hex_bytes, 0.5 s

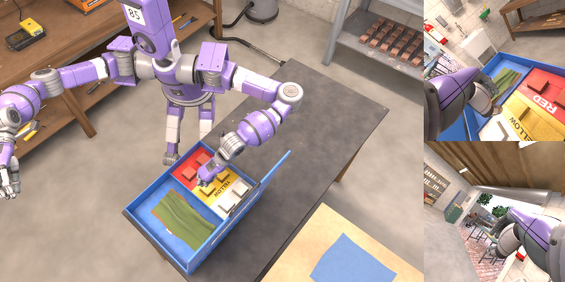R -594 781 368, 16 71 -69, 16 -70 -69, 26, tips 15 26 124, 24 67 126, 7 67 125, -10 40 66. L -76 1135 566, 0 100 0, 88 0 48, 26, tips 15 -26 125, 24 -68 125, 6 -67 126, -10 -40 66. Base. Camera 1300, -5 83 55, 100 6 0

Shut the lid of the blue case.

800800800800800800BA0800800800800800800800800800800800800800800800800800800BA980080080080080080080080080080080080069EA5A9FC
